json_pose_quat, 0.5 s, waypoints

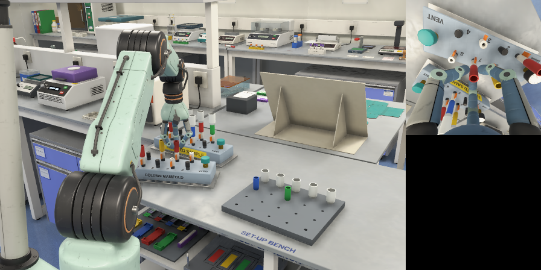R 534 300 118, 0 1 -100, -24 97 1, 21, tips 0 -17 146, 15 10 146, -18 9 146. Base. Camera -403 -520 635, 74 56 -37, 59 -81 -4
{"arm": {"position": [0.534, 0.300, 0.118], "rotation": [0.001, -0.119, 0.993, 0.003], "gripper": 0.021, "thumb": [0.000, -0.017, 0.146], "index": [0.015, 0.010, 0.146], "middle": [-0.018, 0.009, 0.146]}, "base": [0.000, 0.000, 0.000]}

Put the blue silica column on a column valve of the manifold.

{"arm": {"position": [0.534, 0.299, 0.139], "gripper": 0.025, "thumb": [0.000, -0.021, 0.146], "index": [0.018, 0.011, 0.146], "middle": [-0.017, 0.010, 0.146]}}
